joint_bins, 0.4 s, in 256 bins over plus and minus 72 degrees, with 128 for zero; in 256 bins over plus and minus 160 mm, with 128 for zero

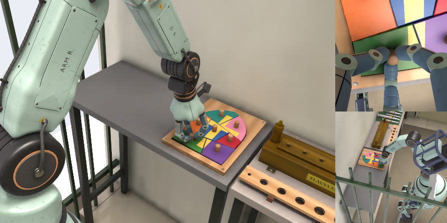R joints 10 16 122 -8 20 124, 418 -95 38, 20 -11 -97, -58 -81 -2, 10, tips 0 -11 146, 13 7 146, -12 7 146. Torso joints 193. Base. Camera -252 -459 678, 67 45 -60, 59 -80 6

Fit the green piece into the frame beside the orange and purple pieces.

128 129 128 128 127 128 0 128 121 132 137 134 133 120 133 133 128 128 128 128
